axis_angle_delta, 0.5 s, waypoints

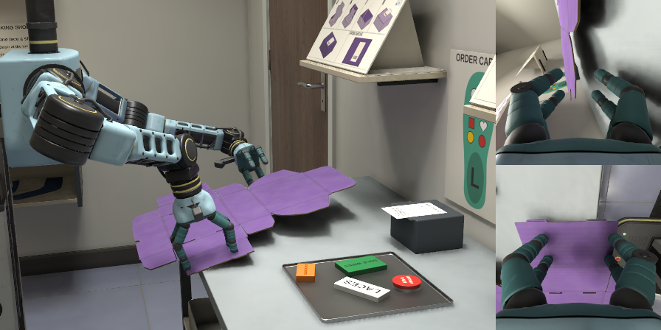R 360 -298 822, 25 -1 -97, -97 1 -25, 84, tips 19 -50 131, 19 50 131, -19 50 131, -19 -50 131. L 589 144 861, 13 -97 -21, 19 23 -96, 44, tips 19 30 131, 19 -30 131, -19 -30 131, -19 29 131. Base. Camera 136 -1579 1326, 23 94 -24, 97 -24 -3

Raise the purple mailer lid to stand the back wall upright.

right position: 0.1 0.0 -0.1; rotation: -0.60 -0.80 -0.02 0.4; gripper: 8.3; index: 0.0 0.0 0.0; middle: 0.0 0.1 0.0; ring: 0.0 0.0 -0.1
left position: 0.0 -3.0 0.0; rotation: 0.29 0.95 -0.10 0.1; gripper: 3.1; thumb: 0.0 -0.6 0.0; index: 0.0 0.5 0.0; middle: 0.0 0.5 0.0; ring: 0.0 -0.6 0.0
base: 0.0 0.0 0.0
